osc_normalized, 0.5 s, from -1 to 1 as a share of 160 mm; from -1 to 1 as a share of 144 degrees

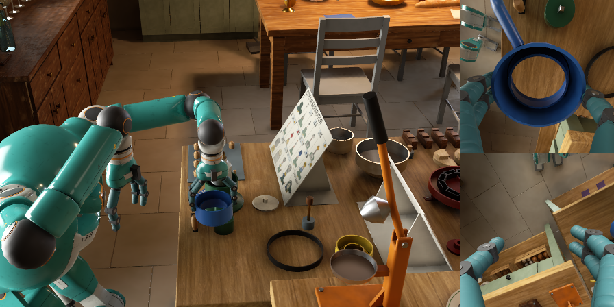R 357 -204 1113, 0 1 -100, 17 99 1, 86, tips 0 -53 145, 12 51 147, -12 51 147. L 486 99 940, -1 0 -100, 94 35 -1, 103, tips 0 62 146, 12 -58 147, -12 -58 147. Base. Camera 808 -1148 1871, -18 84 -51, 98 20 -2

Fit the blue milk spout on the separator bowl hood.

[0.000, 0.000, 0.000, 0.000, 0.000, 0.000, -0.38, 0.000, 0.000, 0.000, 0.000, 0.000, 0.000, 0.000, 0.000, 0.000, -0.093, 0.738, 0.340, -0.002, -0.002, 0.037, -0.39, 0.000, 0.000, 0.000, 0.000, 0.000, 0.000, 0.000, 0.000, 0.000, 0.000, 0.000, 0.000]
